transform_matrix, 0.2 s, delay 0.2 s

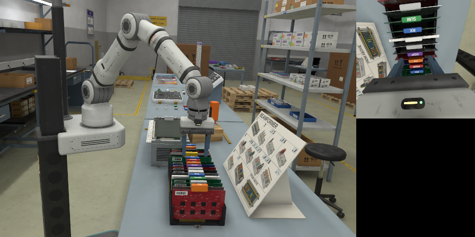R 260 -569 180, 0 1 -100, -91 42 0, 64. Base. Camera -250 -1379 549, 46 85 -26, 88 -46 5
matrix: -0.421 -0.907 0.003 0.260 -0.907 0.421 0.008 -0.569 -0.009 0.001 -1.000 0.180; gripper: 0.064
base: 0.000 0.000 0.000

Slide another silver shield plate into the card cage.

matrix: -0.421 -0.907 0.003 0.253 -0.907 0.421 0.002 -0.593 -0.003 -0.002 -1.000 0.167
